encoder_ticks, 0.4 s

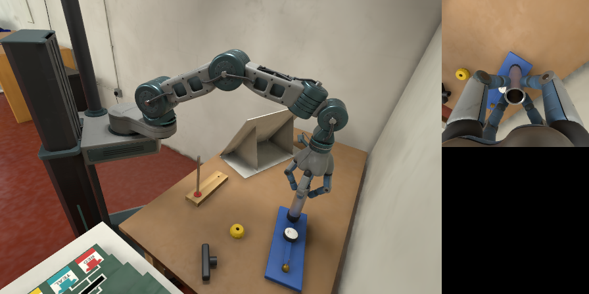R joints 54 -10 54 56 1 70 14, 524 -495 893, -1 0 -100, 52 -86 0, 32, tips 0 -26 156, 25 0 156, 0 25 156, -25 0 156. Torso joints 587. Base. Camera 34 -854 1372, 38 75 -54, 91 -41 8
2667,1931,2668,2687,2058,2839,2207,32,0,-26,156,25,0,156,0,25,156,-25,0,156,587,0,0,2048

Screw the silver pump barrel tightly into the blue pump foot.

2621,1993,2662,2698,2056,2834,2784,17,0,-22,155,13,1,150,0,13,151,-13,1,150,587,0,0,2048
